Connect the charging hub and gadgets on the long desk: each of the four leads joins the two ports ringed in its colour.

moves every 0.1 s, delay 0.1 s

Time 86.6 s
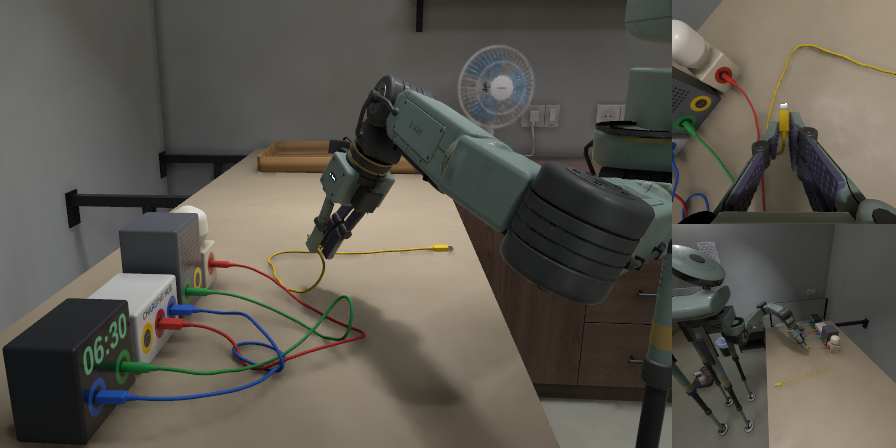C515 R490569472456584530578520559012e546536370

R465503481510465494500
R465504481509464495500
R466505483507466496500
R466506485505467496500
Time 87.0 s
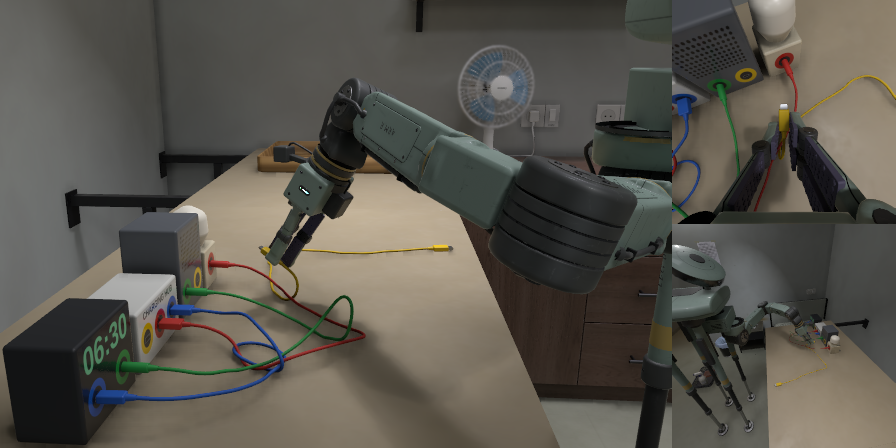C515 R473571464450585516534502594012e542534373

R469511490502476498500
R472515495500486499500
R479514498499493500500
R488510501500498500500
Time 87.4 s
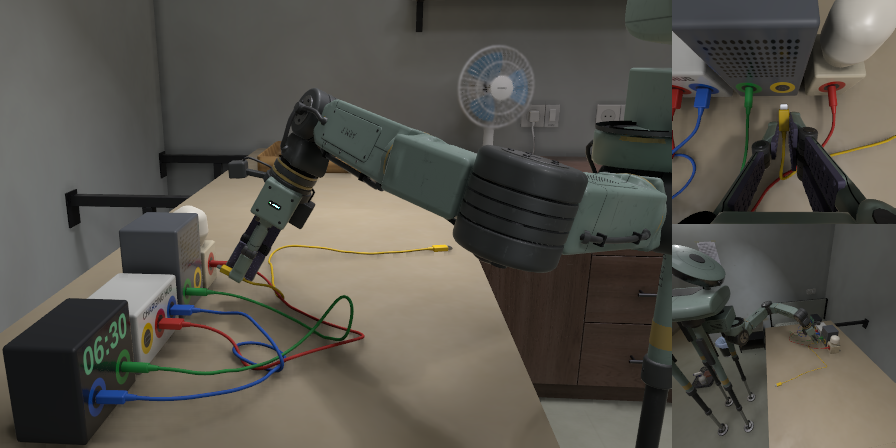C515 R462576461450587505510500600012e536533378

R495505501
hold
hold
hold
R500500501
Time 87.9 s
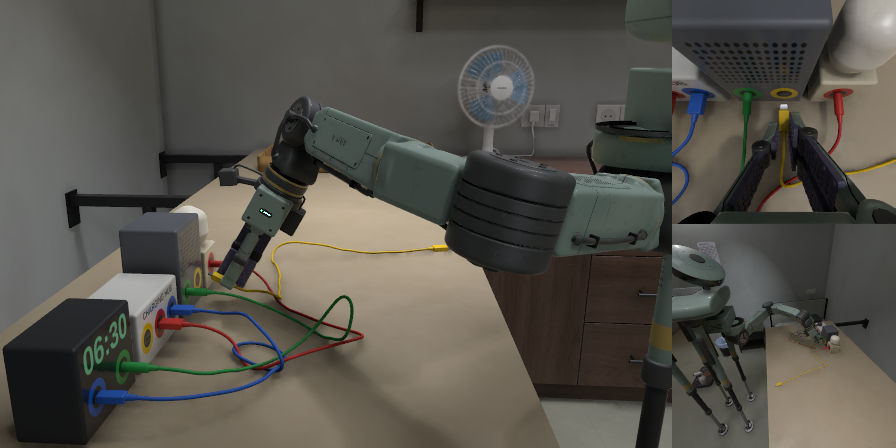C515 R460578461450587505509500600012e535534380

hold
hold
hold
R500501500500500499500
R499502500499500496500
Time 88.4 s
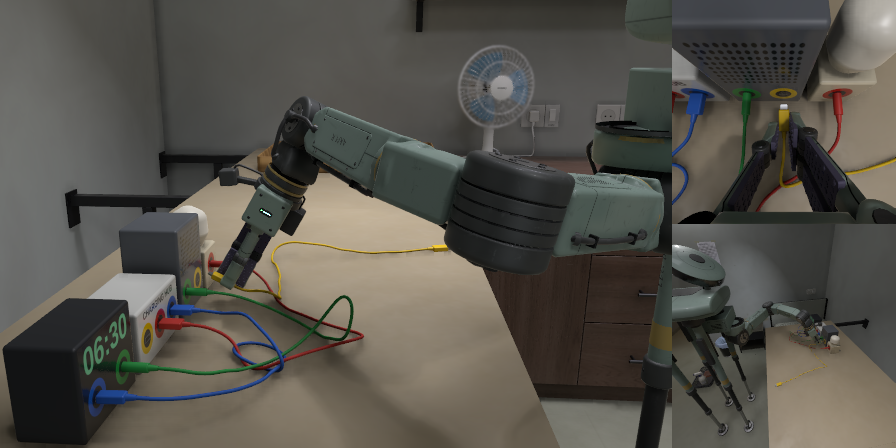C515 R460578461450587505509500600012e535534380

R498502500499500492500
R497501500499500488500
R497499501499500487500
R497498500499500487500
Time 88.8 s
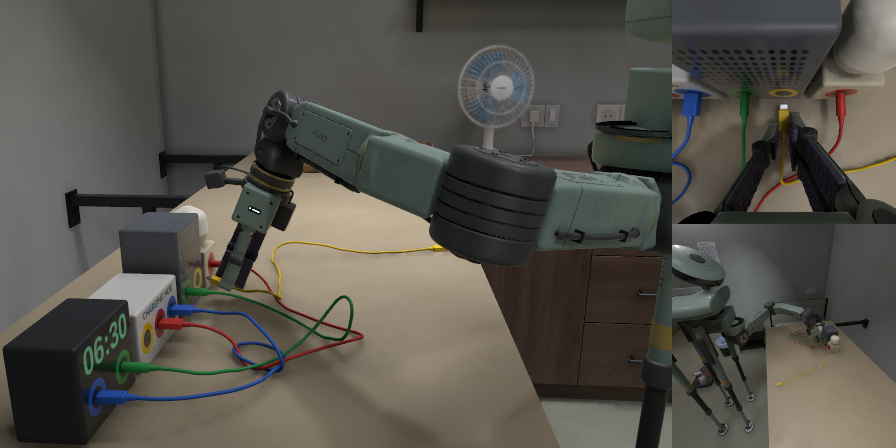C515 R459578461463593503509500600012e532533383

R497498500499500488500
R497497500499500489500
R497497501499500489500
R497497501499500489500
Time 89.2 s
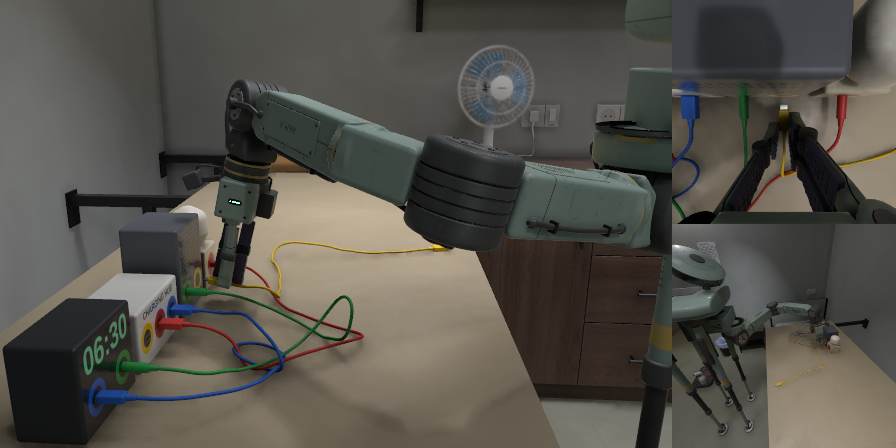C515 R457577461479598502509500600012e527532389

R496498500499500490500
R496498500499500492500
R496499500499500494500
R495499501
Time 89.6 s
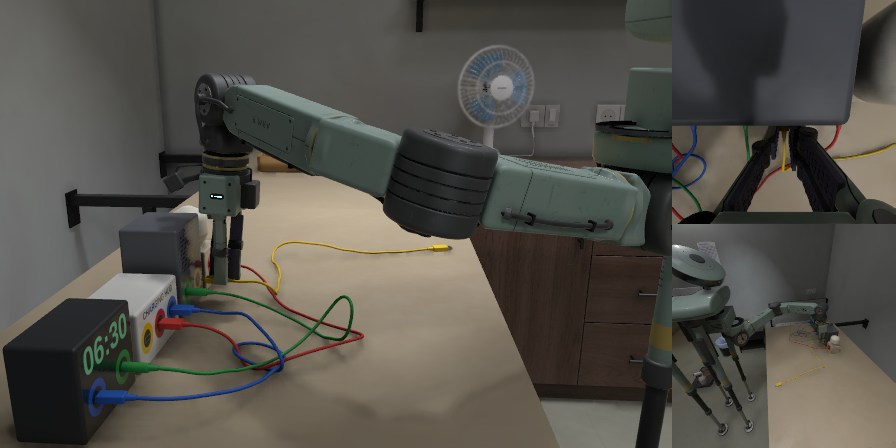C515 R456576461493600501509500600012e522531396

R494500501
R494500500
R494500500
R493500501
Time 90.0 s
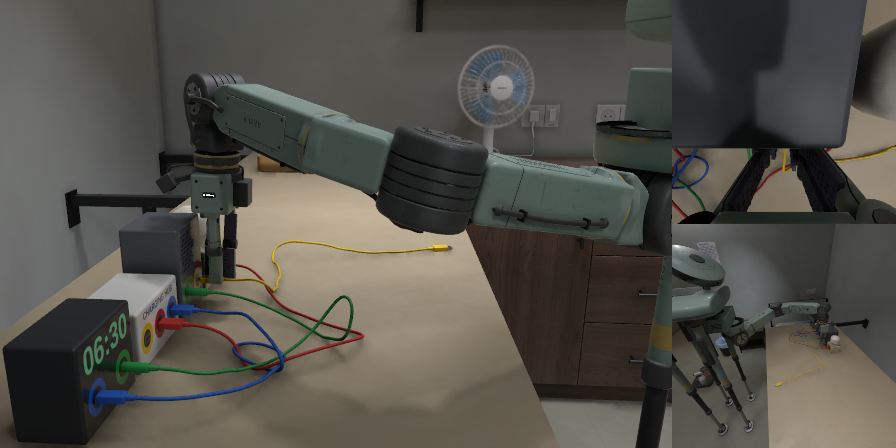C515 R454576461496600500509500600012e520531399

R492500501
R491501501
R492500501
hold
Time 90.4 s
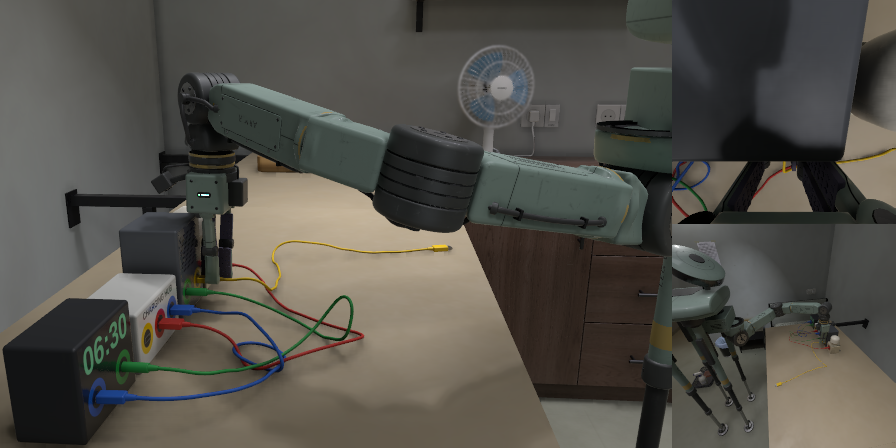C515 R453576461497600500510501600012e520531401

R492501501
hold
hold
R497501501
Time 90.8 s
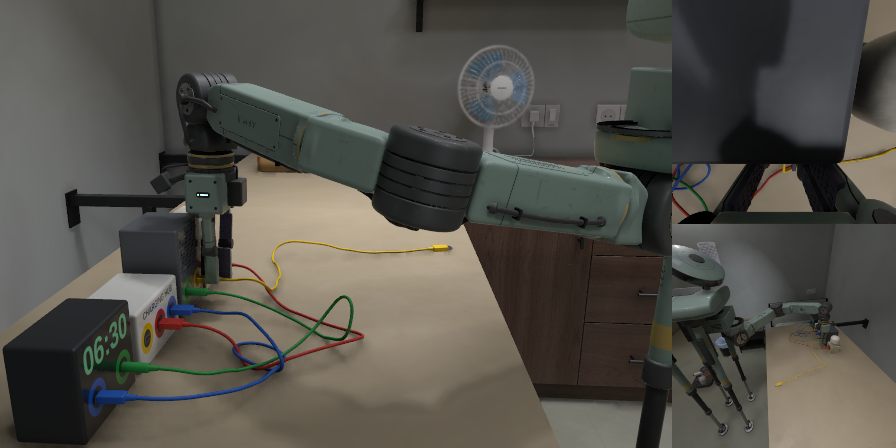C515 R453576461497600500510501600012e519531401

R501501501
R502500500
hold
hold
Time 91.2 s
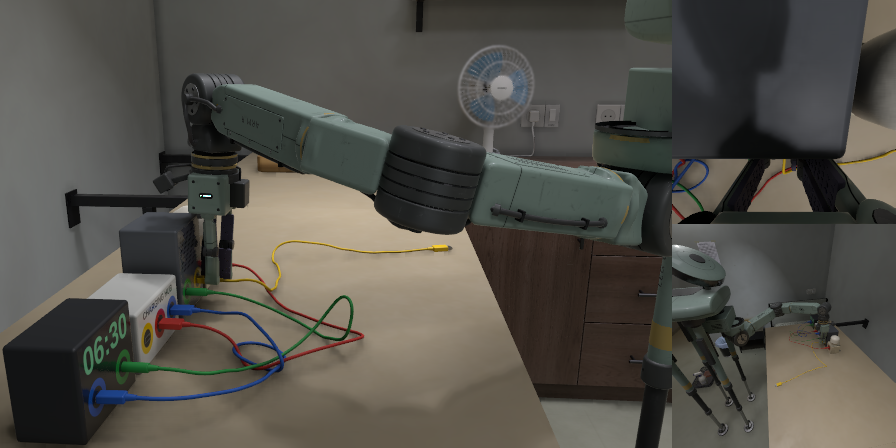C515 R453576461495600500509500600012e520530399

R500500500
hold
hold
hold
R501500500500500500512
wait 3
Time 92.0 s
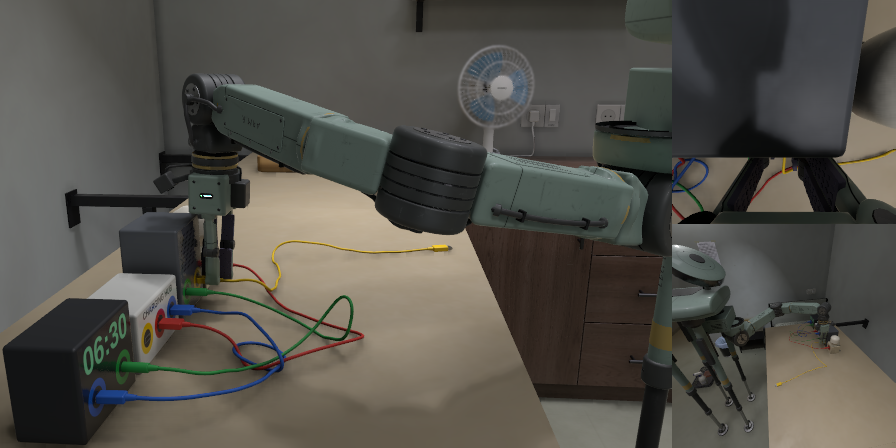C515 R453576462494600500509500600020e520531399

hold
hold
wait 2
R505492501
R511484502500502502500
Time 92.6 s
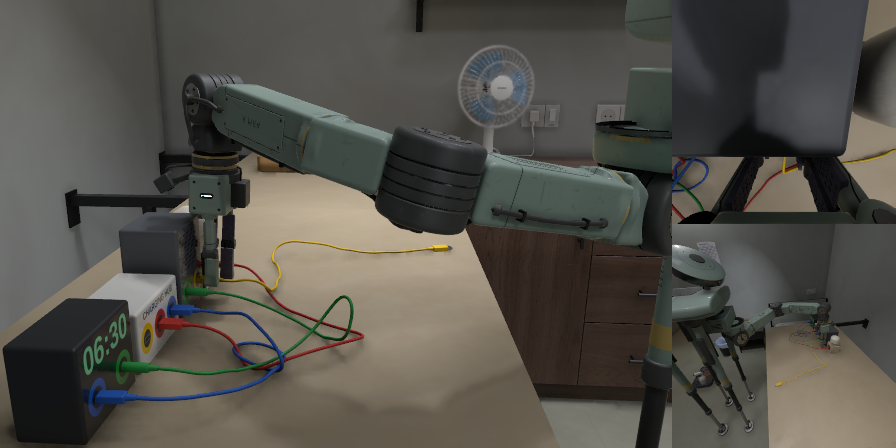C515 R453576461495600500509500600024e520531399

R520480507500510508500
R528481511499519515512
R532485515497525518500
R533489518495527519500
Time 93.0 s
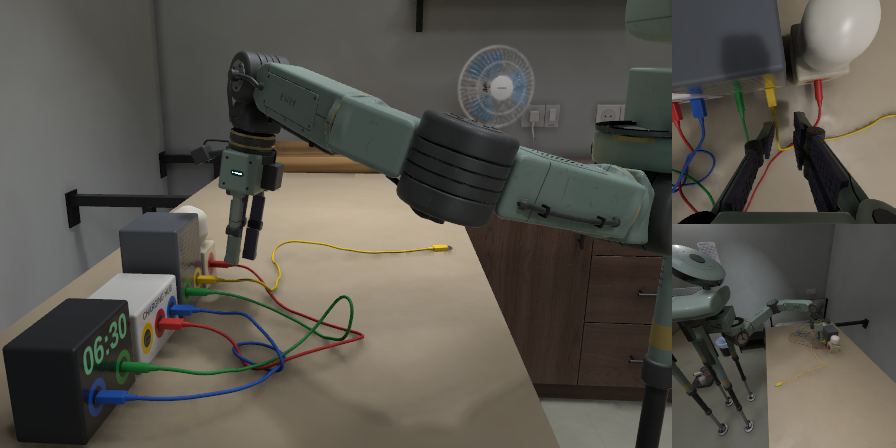C515 R465568466476597502533506594027e528526390

R533493521492528519500
R533495521490528517500
R535497522488529516500
R535498523487528514500
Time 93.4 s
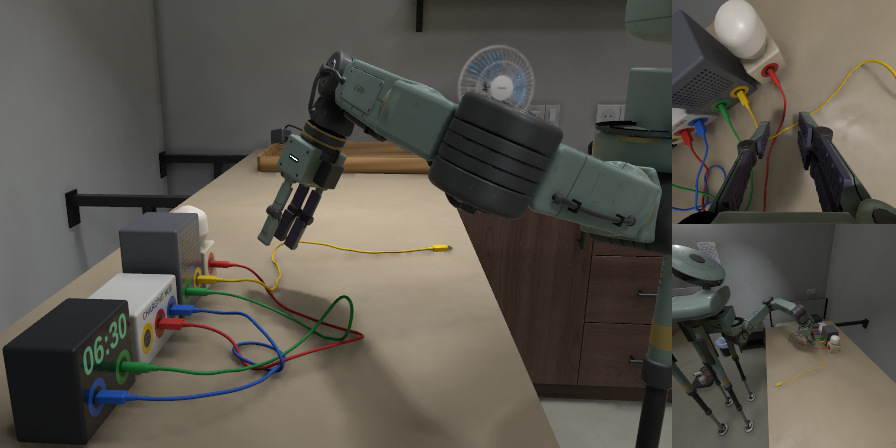C515 R477565473454589504560528575036e532523386

R535499524485527512500
R536499525483527511500e494487514
R536500526482527508500e484499520
R535500526481526506500e481497525
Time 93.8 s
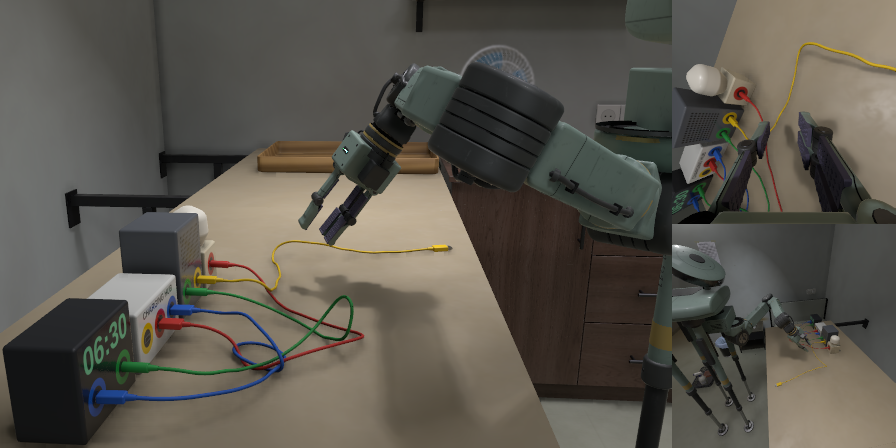C515 R493564484440580506576554536036e533517389

R535501526480527504500e483491530
R536501527479527501500e479495535
R535501527479527498500e479498538
R534502527479527495500
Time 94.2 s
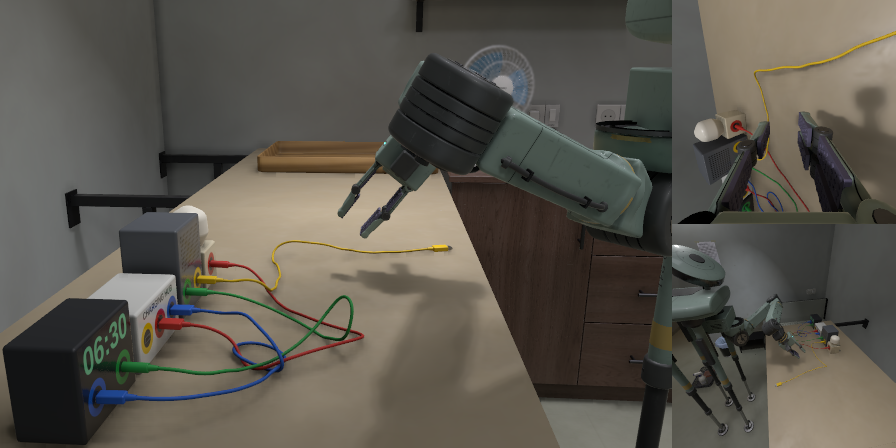C515 R510565497440579507577560481036e522515405

R532502526481527493500
R531502525482528490500
R530502524483528487500
R529503524484528485500
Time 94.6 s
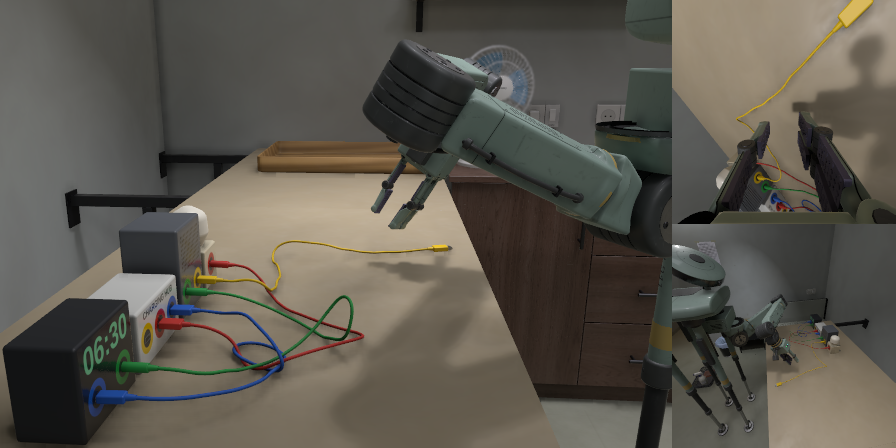C515 R523566506451587506568543441036e519512417

R527504523486529483500e486515528
R524505521489529481500e487519524
R521505520492529479500e489519519
R519506518494527479500e489522517
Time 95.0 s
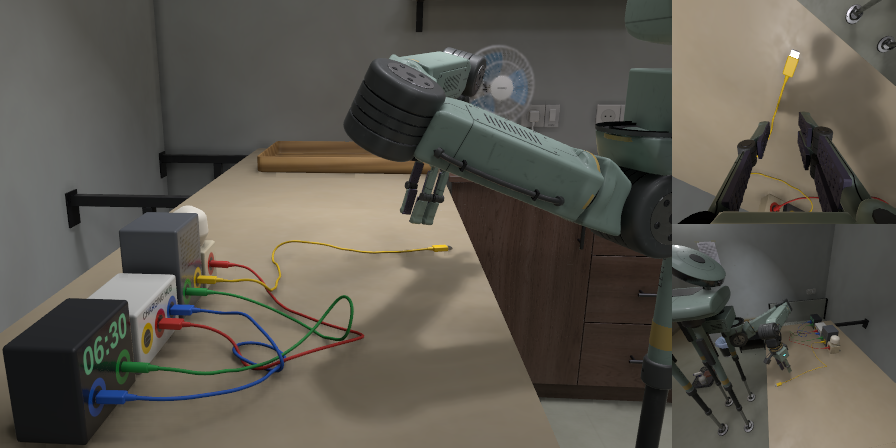C515 R535567516481598503538510408036e513518431

R515509514496521481500
R510512510498514484500
R505513506500508490500
R502512502
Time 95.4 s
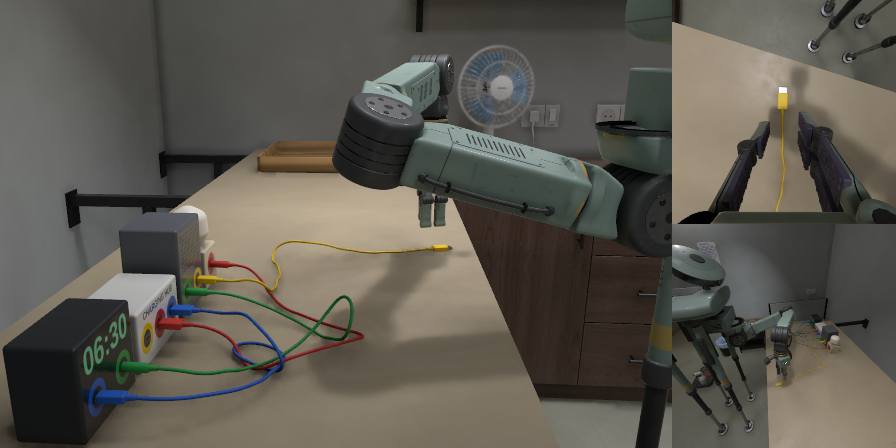C515 R540571521504600501517500402036e510526436

R501508500
hold
hold
hold
R504507501500500500489
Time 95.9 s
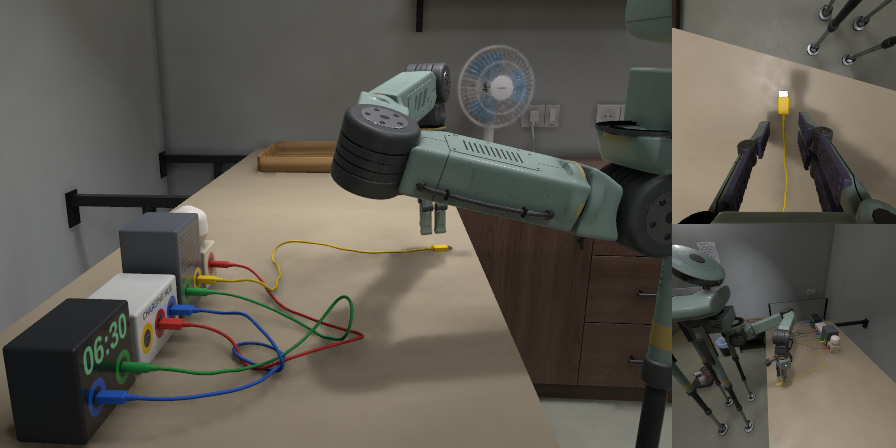C515 R540574521505600501516500401036e509529436

R508514502
R507519502
R504520502
R502516501
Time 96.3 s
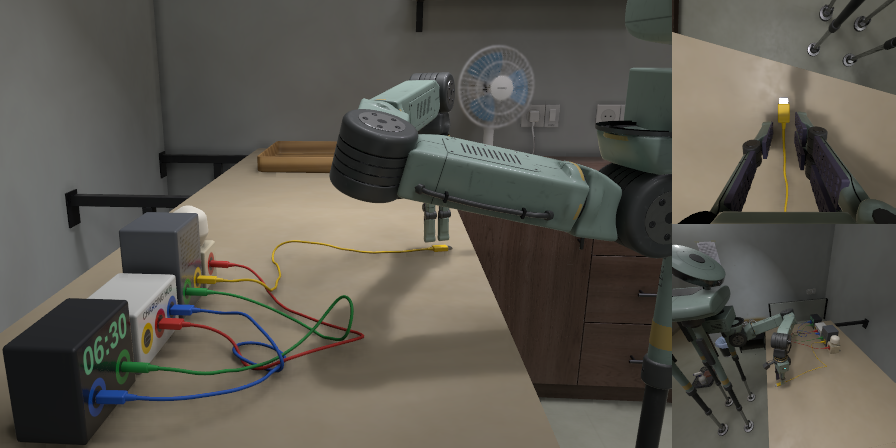C515 R542579522505600501516500401025e508531437

R501510500
R500504500
hold
hold
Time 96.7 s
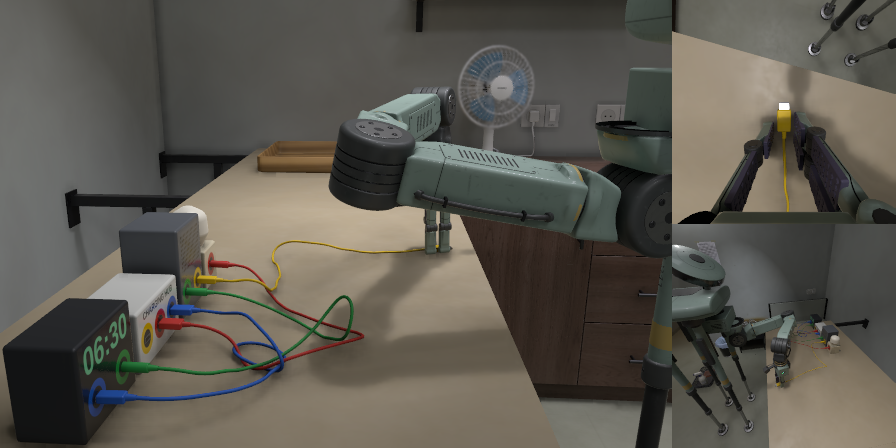C515 R543584522505600501516500401025e508533437

R500500500500500500475
hold
hold
hold
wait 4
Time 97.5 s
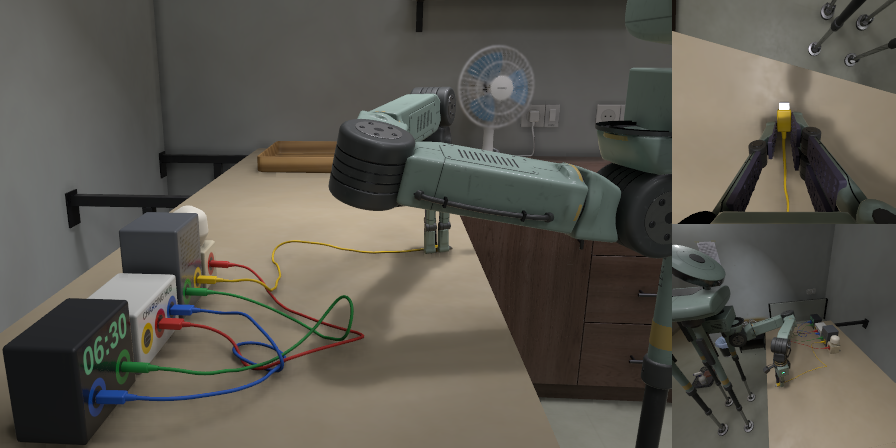C515 R543584522505600501516500401017e508533437

hold
hold
hold
hold
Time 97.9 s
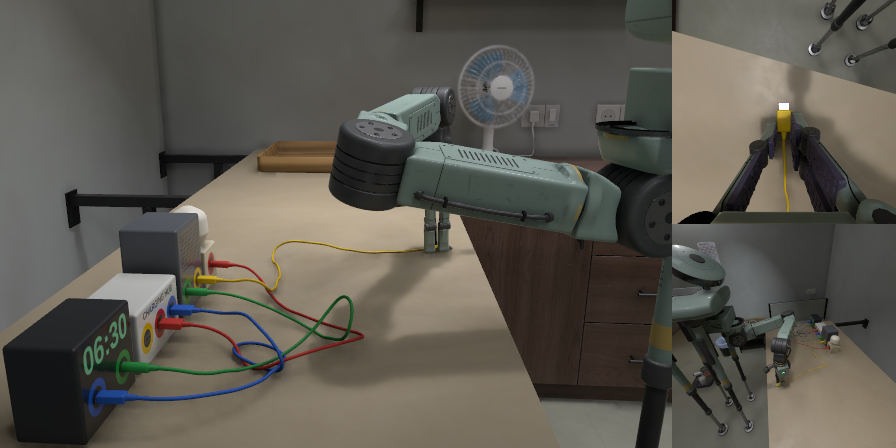C515 R543584522505600501516500401016e508533437

R499491498500499500500
R497483495500497501500
R491478486500489503500
R483478475500479506500
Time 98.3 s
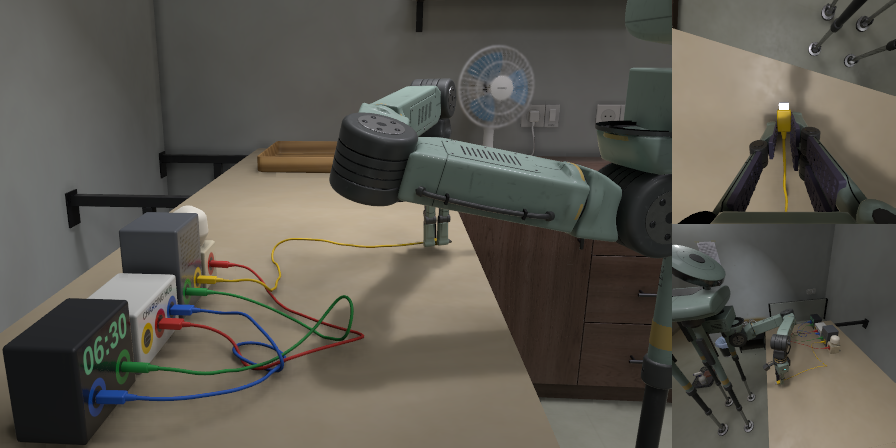C515 R541578519503600502524501403016e509529434

R479482467501473507500
R476487464502471508500
R474491462503470508500
R474494462503471507500
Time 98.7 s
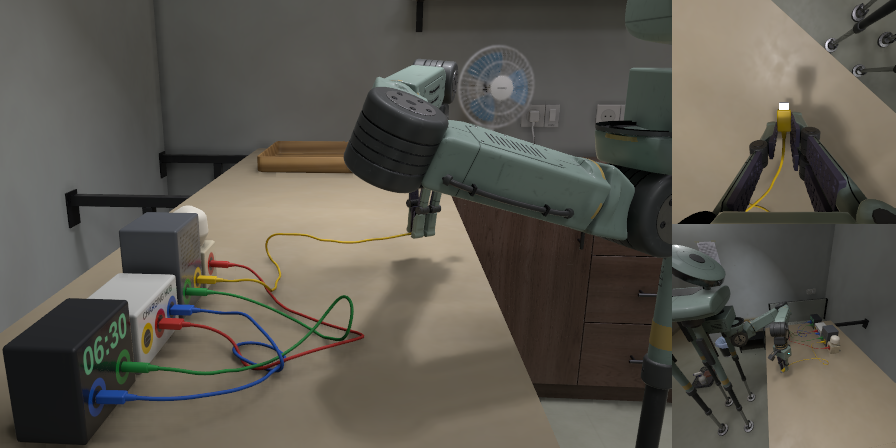C515 R531572504490599504562509422016e516522414

R474495461504472506500
R473496460505471506500
R473496460506471506500
R473497460506472506500
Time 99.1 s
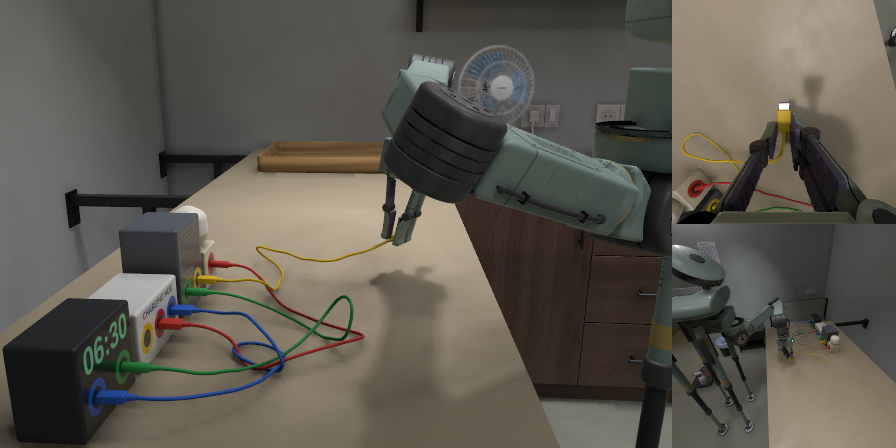C515 R521570489481598505585519450016e523521399

R471498458507472505500
R472498459507473505500
R471499460508473505500e530513467
R471499459509472505500
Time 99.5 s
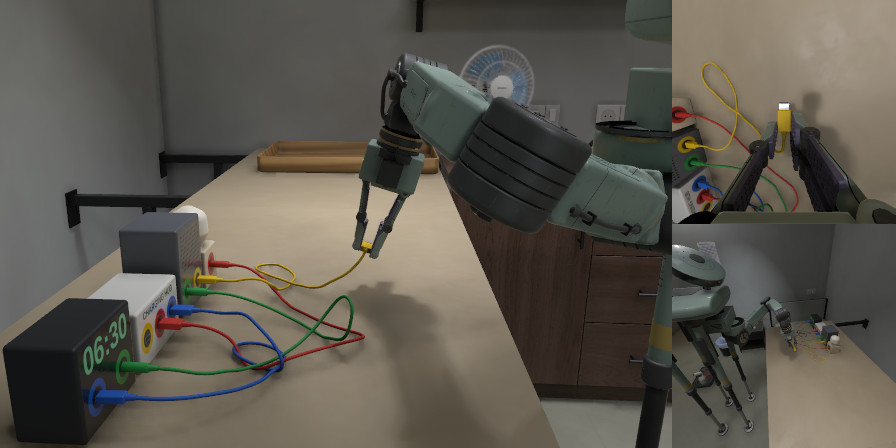C515 R508569472472596506595529491016e536524381

R471500459509473504500
R471500458509473504500
R471501459510473504500
R471501460510474504500
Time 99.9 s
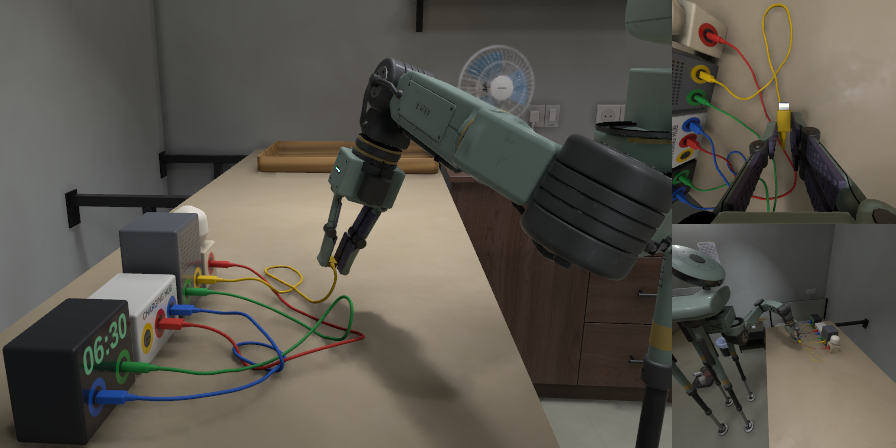C515 R495569454463593507588532534016e549530369

R471501460511474503500
R470502460512473503500
R471502460512473503500
R471502461512474503500
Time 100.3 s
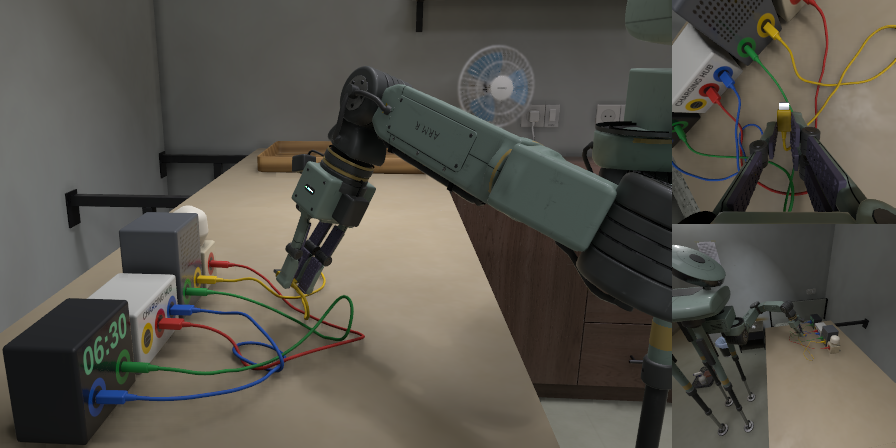C515 R482570437457590507566526571016e559537362

R470503461512473503500
R470504463513473502500e504517497
R471505466513474502500
R470508468512475502500
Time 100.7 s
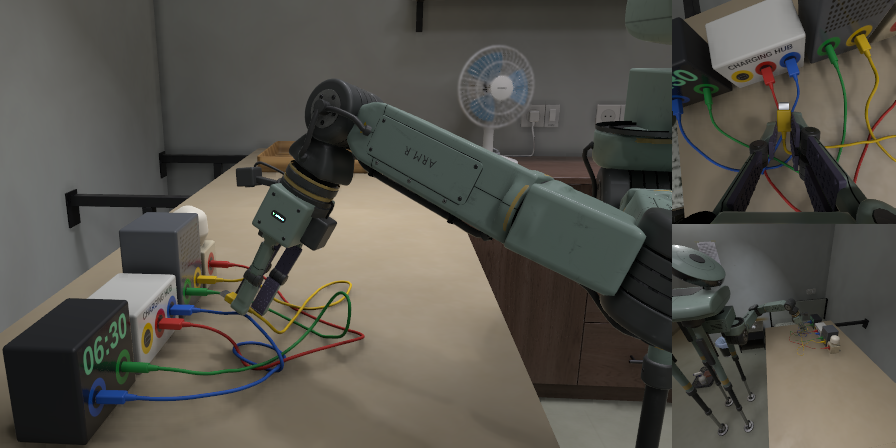C515 R468572418452588506527508596016e564545360

R472511478508483502500
R473515487505490501500
R480514496
R488510500
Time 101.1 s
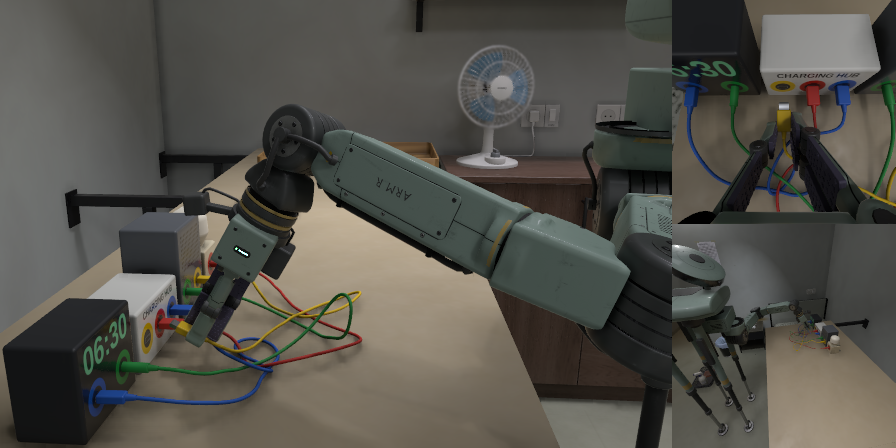C515 R458577412450587505509500600016e561549361

R495504501
hold
hold
hold
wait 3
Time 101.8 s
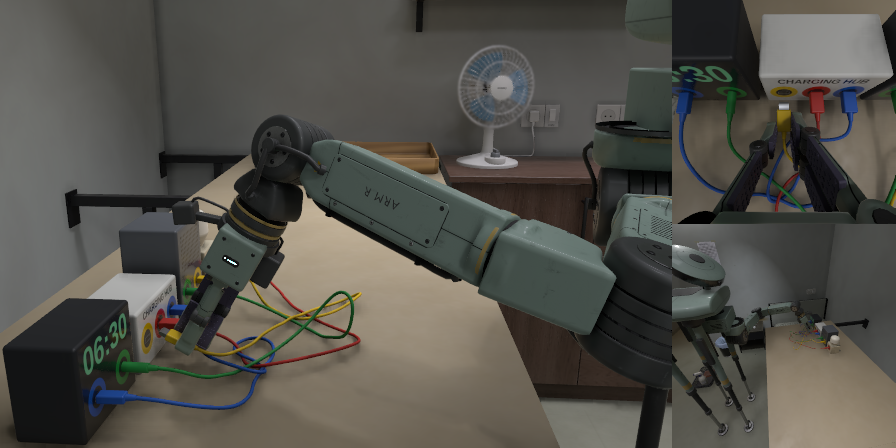C515 R456578412450586505510500600016e559550361

R499501500500500498500
R498502500499500495500
R497502500499500492500
R497501500499500489500
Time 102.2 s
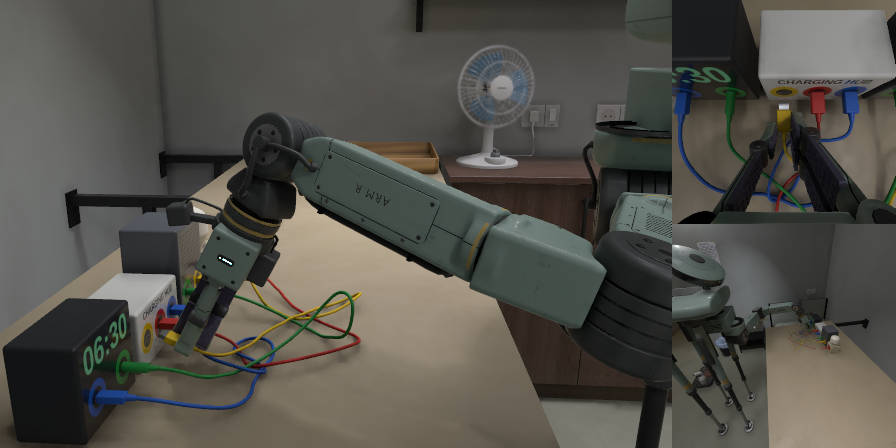C515 R455579412456590504510500600016e556548363

R497499500499500487500
R497498501499500487500
R497498501498500488500
R497497501498500489500
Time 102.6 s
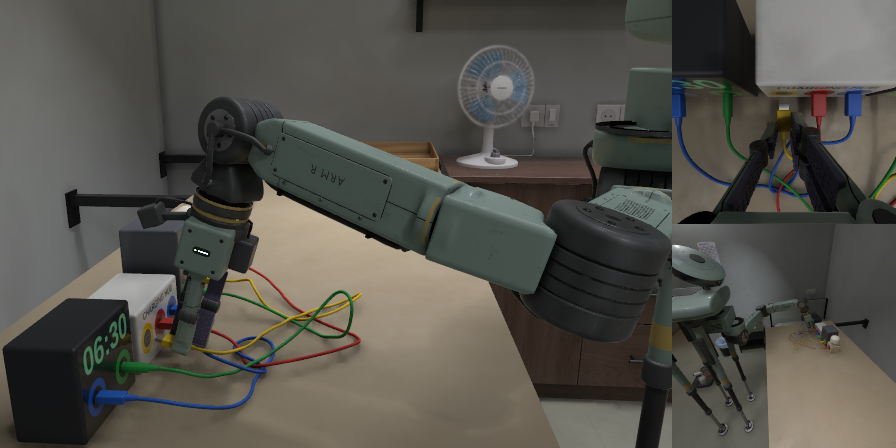C515 R454578412474597503510500600016e547542369

R497497501499500490500
R497497500499500490500
R496498500499500490500
R496498500499499492500
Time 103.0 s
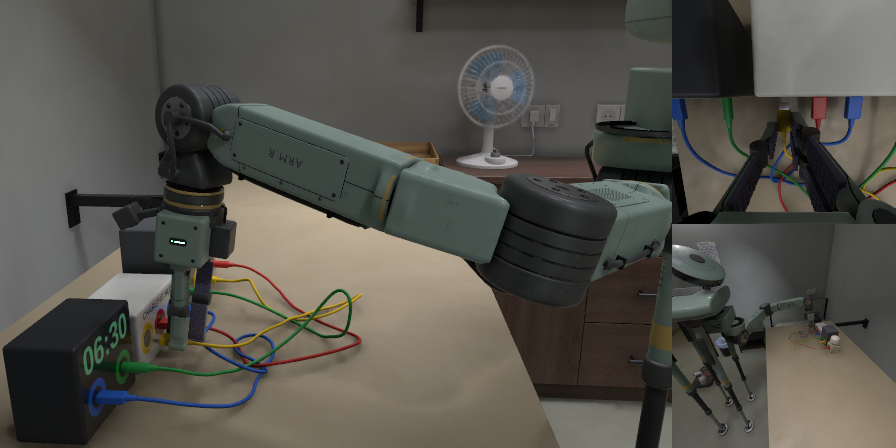C515 R452577412489599501510500600016e539538375

R496498500499500494500
R496499500
R495500501
R495500500
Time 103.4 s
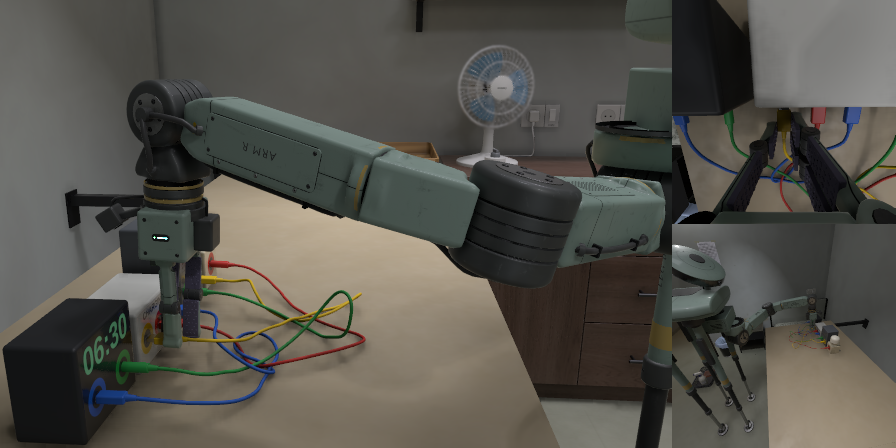C515 R451576412495600500510500600016e536536378

R495500500
R494500501
R493500501
R492500501
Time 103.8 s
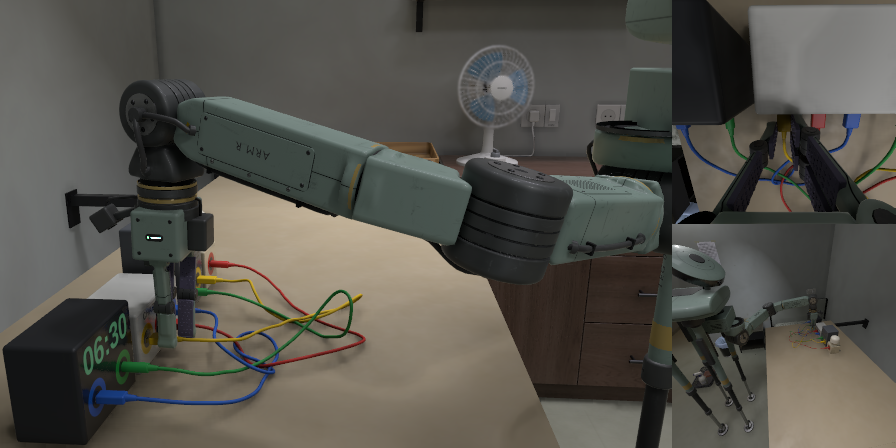C515 R449576412496600500510500599016e534536380

R492500501
R492500501
R491500501
hold
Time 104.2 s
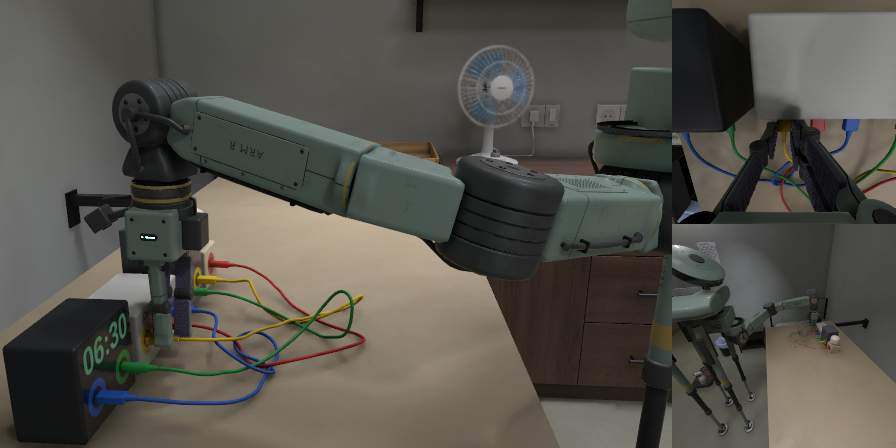C515 R448576413497600500510500599016e533536381

hold
hold
R497500501
R501500500
hold
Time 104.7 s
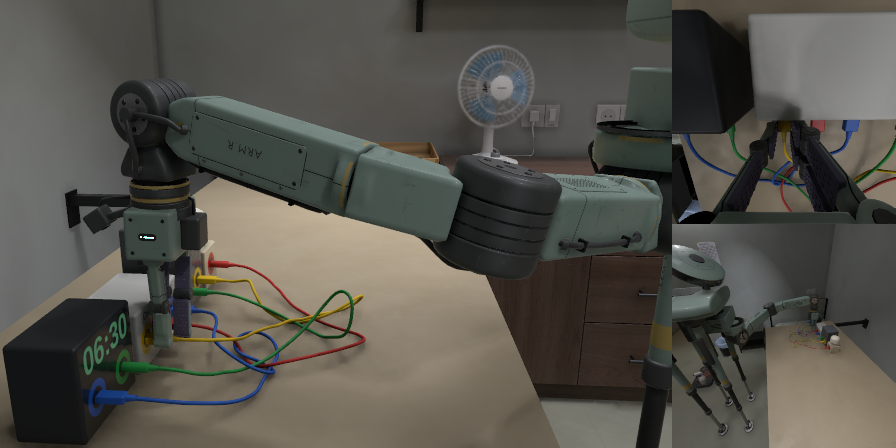C515 R448576413497600500510500599016e533536381

hold
hold
hold
R501499501500499500512
hold
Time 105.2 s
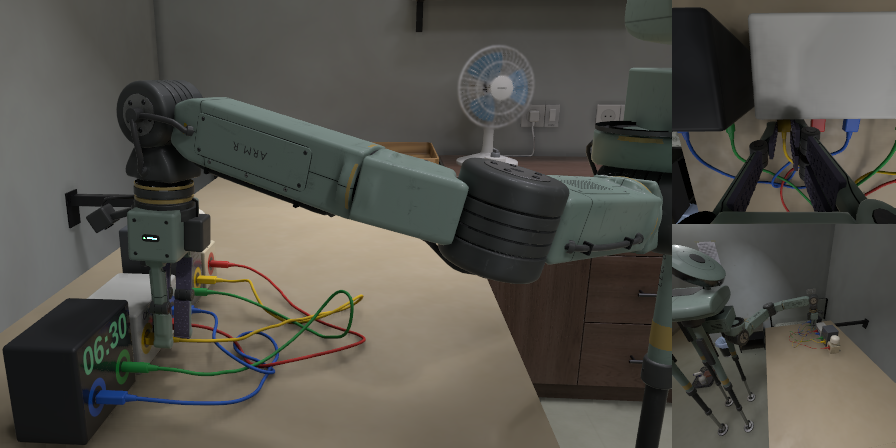C515 R448577413495600500510500599016e534536380

hold
R500500499
hold
hold
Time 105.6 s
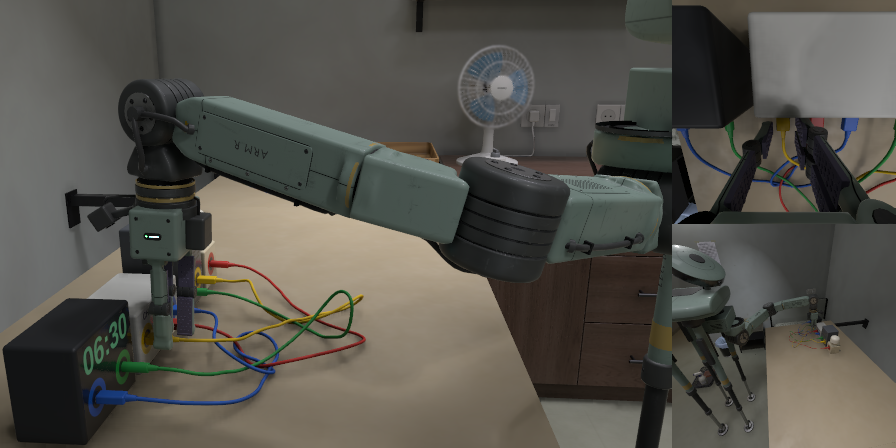C515 R449576413495600500509500600028e534536380

hold
hold
R503493500
R508484499500500501512
R516472498500500507500
